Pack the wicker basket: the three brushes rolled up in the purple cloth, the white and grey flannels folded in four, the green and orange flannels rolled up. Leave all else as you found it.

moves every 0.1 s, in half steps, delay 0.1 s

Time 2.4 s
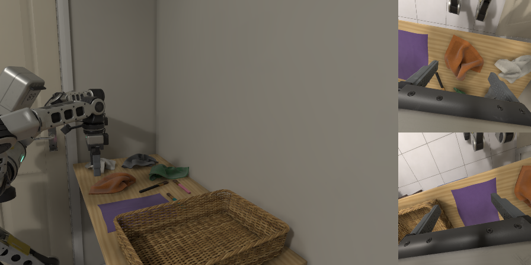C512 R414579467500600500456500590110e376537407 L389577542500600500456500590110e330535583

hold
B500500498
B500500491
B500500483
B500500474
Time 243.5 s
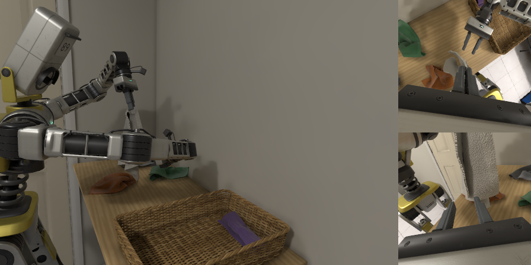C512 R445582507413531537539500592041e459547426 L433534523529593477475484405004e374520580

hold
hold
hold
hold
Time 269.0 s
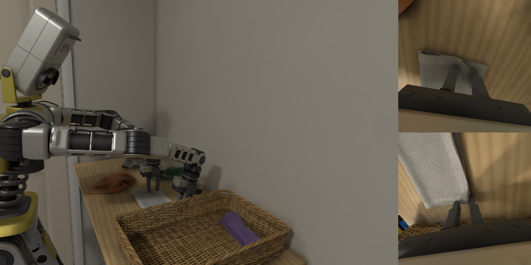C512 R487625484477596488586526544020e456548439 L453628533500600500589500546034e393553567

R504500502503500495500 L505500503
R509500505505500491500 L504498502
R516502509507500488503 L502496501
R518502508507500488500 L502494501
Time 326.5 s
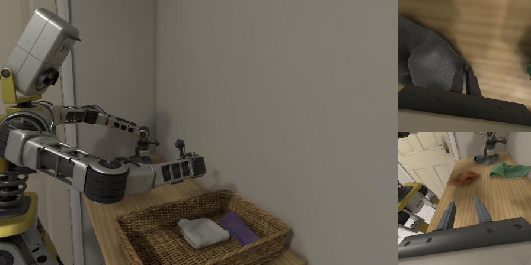C512 R466585480439538569575500566040e452556389 L425629612494599516535517408008e362551589

L497506505
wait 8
L497508505
hold
L497506505
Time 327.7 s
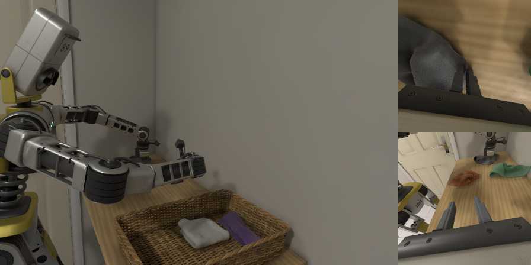C512 R466585480439538569575500566040e452556389 L425629612493598519534520408008e362551589

hold
hold
hold
hold
hold
L497508505
hold
hold
L497506505
hold
hold
hold
hold
L497508505
hold
L497506505
hold
hold
hold
L497508505
hold
L497506505
hold
hold
hold
L497508505
hold
L497506505
hold
hold
hold
L497508505
hold
L497506505
hold
hold
hold
L497508505
hold
L497506505
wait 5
L498504504
L497506505
hold
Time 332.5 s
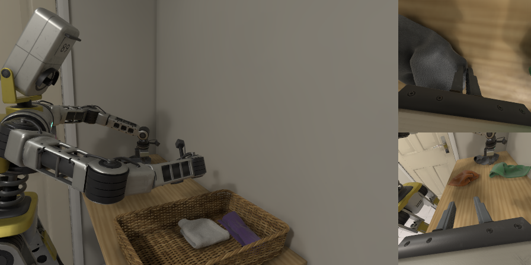C512 R466585480439538569575500566040e452556389 L425629612493598519534520408008e362551589

hold
L497504505
L497500505
L495472509501496494500
L491440511501494489500
L489424512502492485495
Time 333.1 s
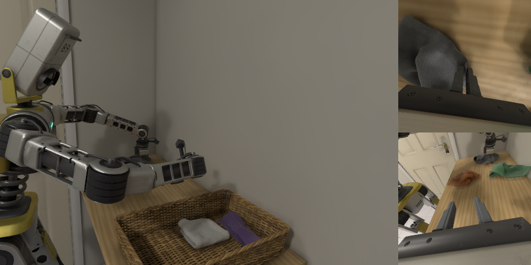C512 R466585480438538569575500566040e452556389 L424625614496598519537520409008e360550590

L490424510500492484500
L491426511499492486500
L491430511501492487500
L494458506500494491500
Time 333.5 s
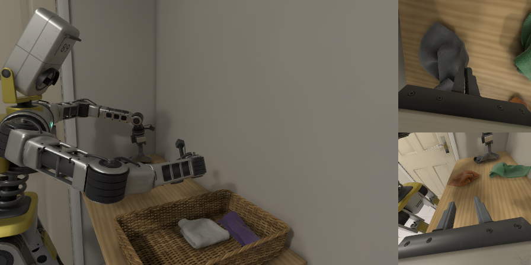C512 R466585480439538569575500566040e452556389 L422609616505598520544515411005e350544593

L497486501499498497500
L502500501
hold
hold
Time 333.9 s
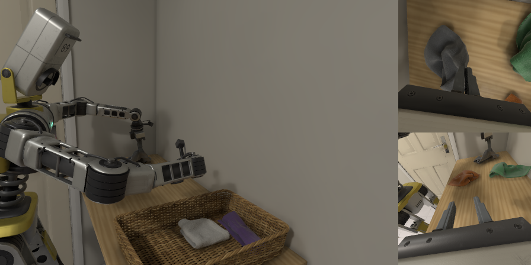C512 R466585480439538569575500566040e452556389 L421605617508598520546514412005e346542593

hold
L492464502502498496500
L483428506501496494500e471474502
L479412509502496492500
L479416509504496493500
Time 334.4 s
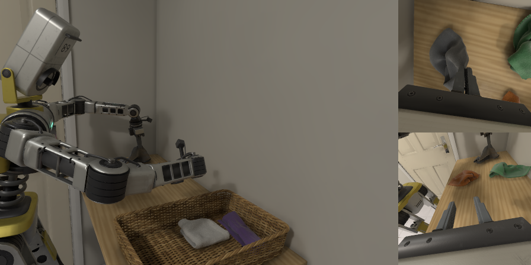C512 R466585480439538569575500566040e452556389 L419597618510597521547514413005e343540593

L481416510504496493500
L481416510502496492500
L479414509501496494500
L480416507503496495500
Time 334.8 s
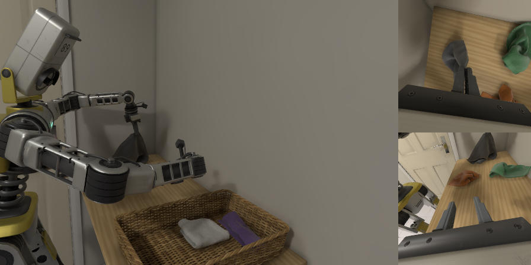C512 R466585480439538569575500566040e452556389 L415579620515596524550513415005e336536593

L487418499504498493500
L491420491505500491500
L494420485505500491500e493476496
L497420485505500491500
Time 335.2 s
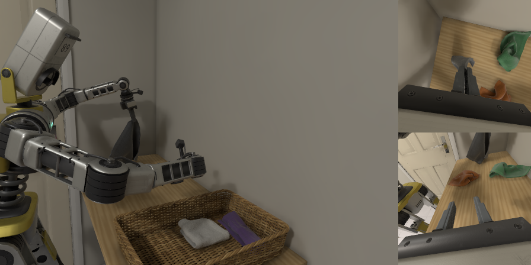C512 R466585480439538569575500566040e452556389 L412560619520594527552513415005e334533593

L497420485505500491500
L495422484503500490500
L494422485503500490500
L498424483503500490500
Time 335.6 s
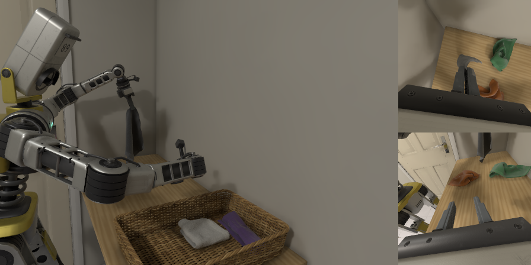C512 R466585480439538569575500566040e452556389 L411543616526592530553512416005e333528592

L509438464499502490500
L518454446495502488500
L523462437493502487500e507480495
L524462436492504486500
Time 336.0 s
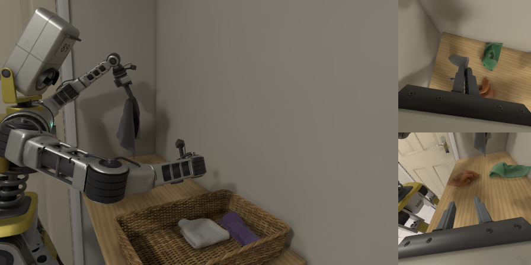C512 R466585480439538569575500566040e452556389 L412529608534589529552508415005e336524591

L523462433492504486500
L525466434491504488500
L527480430489506491500
L529496427486506497500
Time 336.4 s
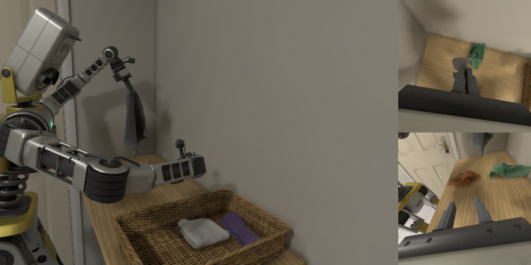C512 R466585480439538569575500566040e452556389 L417521594543587523551498414004e339519590

L531504423485506498500
L531504423485508498500e527486492
L531504423487508499500e525486491
L531504423487508499500e530488491
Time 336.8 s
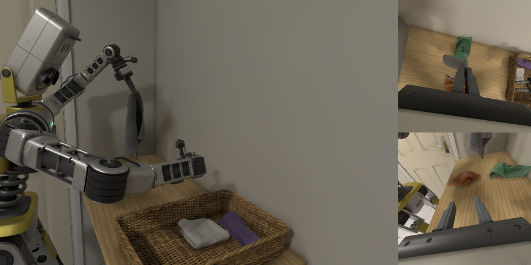C512 R466585480439538569575500566040e452556389 L424521578546588512546488412004e345517589

L531506423485508498500e533490491
L530504425485506498500
L530504425487506499500
L528504424487508499500
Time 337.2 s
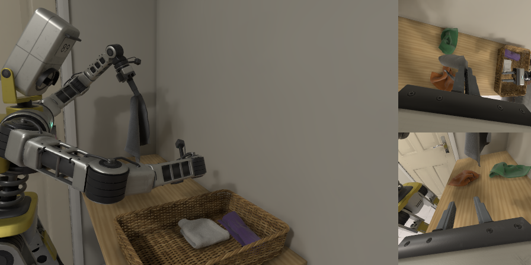C512 R466585480439538569575500566040e452556389 L431522561546589500541478412004e352514587

L520510431487508502500
L510516440490506506500
L508518445493506508500e525492488
L508518445493506508500e523490487
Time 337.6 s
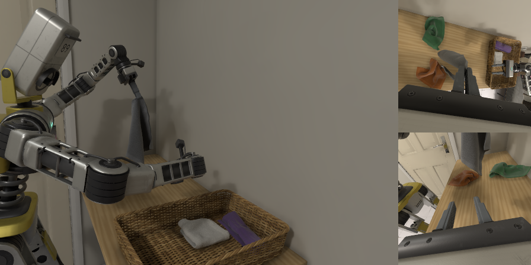C512 R466585480439538569575500566040e452556389 L435524546544589490538472412004e359514584

L506518444493504508500
L506520448493504508500
L505518462493506508500
L503518474496506507500
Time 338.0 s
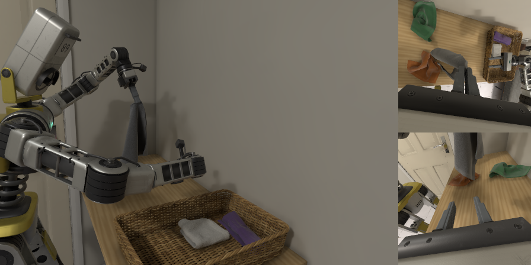C512 R466585480439538569575500566040e452556389 L437528534538591485536470412004e365512581

L502516480500506504500
L502514485500506504500
L500510491
hold
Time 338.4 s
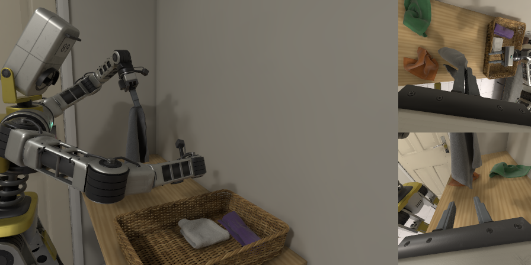C512 R466585480439538569575500566040e452556389 L437532529533593482534471411004e369513580

L500500500
hold
hold
hold
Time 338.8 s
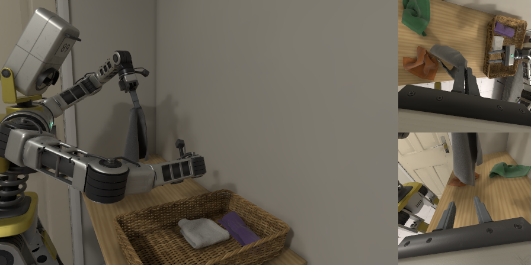C512 R466585480439538569575500566040e452556389 L437532529533593482533470410004e369513580

hold
hold
hold
hold
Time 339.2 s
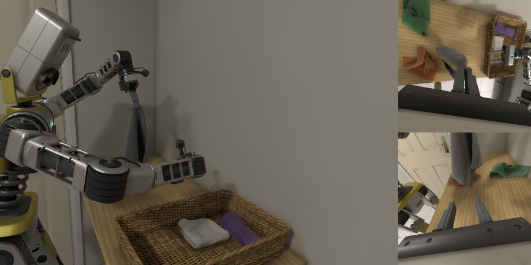C512 R466585480439538569575500566040e452556389 L437532529533593482533471410004e369513580

hold
hold
hold
hold
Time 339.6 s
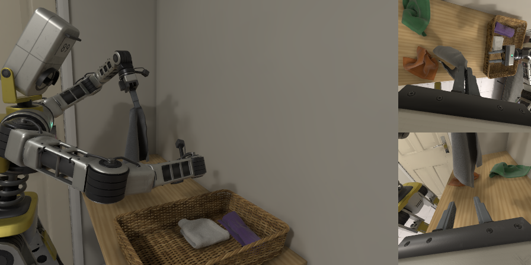C512 R466585480439538569575500566040e452556389 L437532529533593482533471410004e369513580

hold
hold
hold
hold
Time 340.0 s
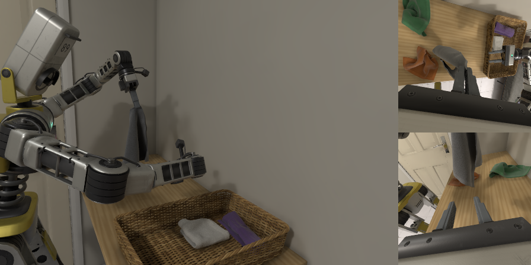C512 R466585480439538569575500566040e452556389 L437532529533593482533471410004e369513580

hold
hold
hold
hold
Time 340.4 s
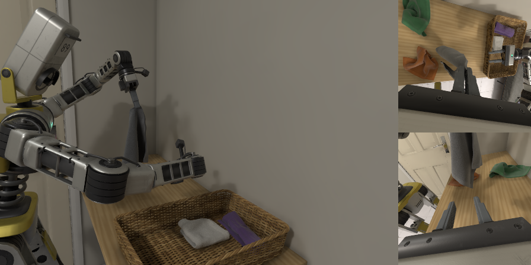C512 R466585480439538569575500566040e452556389 L437532529533593482533471410004e369513580

hold
hold
hold
hold
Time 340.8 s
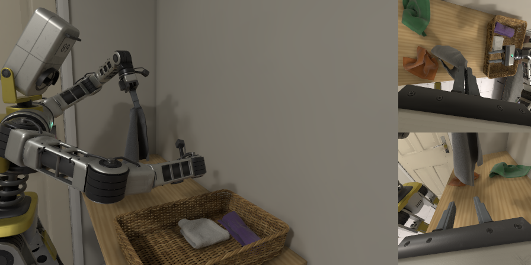C512 R466585480439538569575500566040e452556389 L437532529533593482533471410004e369513580

hold
hold
hold
hold
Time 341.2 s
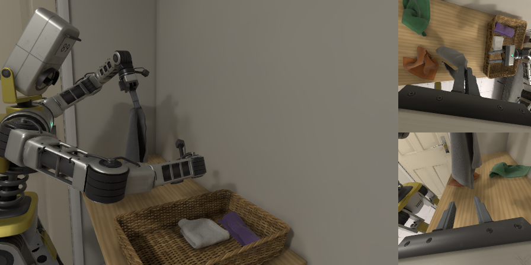C512 R466585480439538569575500566040e452556389 L437532529533593482533471410004e369513580

hold
hold
hold
hold
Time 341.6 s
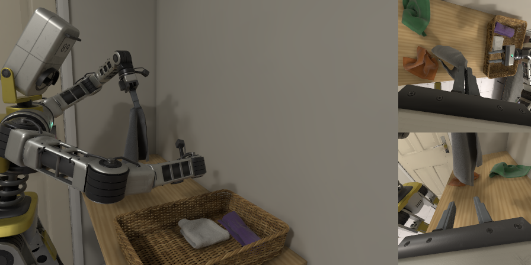C512 R466585480439538569575500566040e452556389 L437532529533593482533471410004e369513580

hold
hold
hold
hold
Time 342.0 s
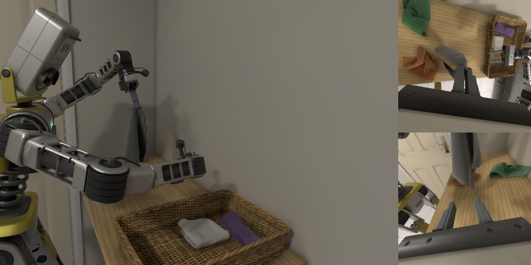C512 R466585480439538569575500566040e452556389 L437532529533593482533471410004e369513580

hold
hold
hold
hold
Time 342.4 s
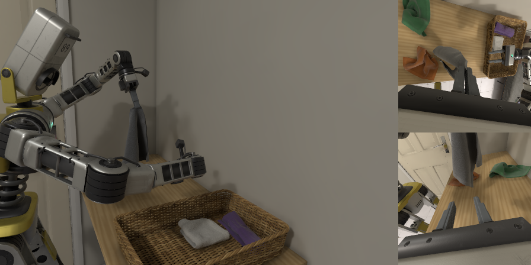C512 R466585480439538569575500566040e452556389 L437532529533593482533471410004e369513580

hold
hold
hold
hold
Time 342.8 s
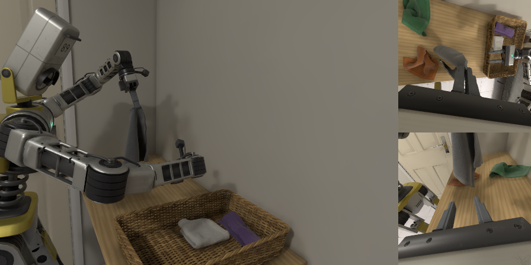C512 R466585480439538569575500566040e452556389 L437532529533593482533471410004e369513580

hold
hold
hold
hold
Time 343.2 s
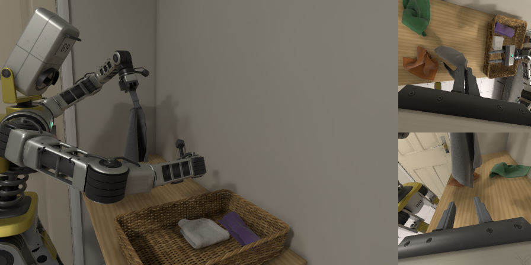C512 R466585480439538569575500566040e452556389 L437532529533593482533471410004e369513580

hold
hold
hold
hold
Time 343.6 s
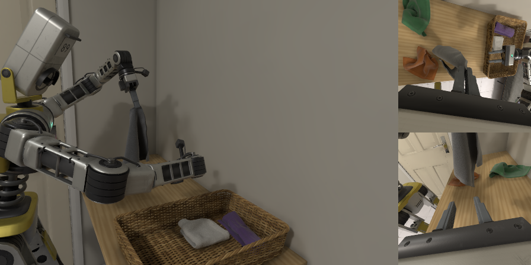C512 R466585480439538569575500566040e452556389 L437532529533593482533471410004e369513580

hold
hold
hold
hold
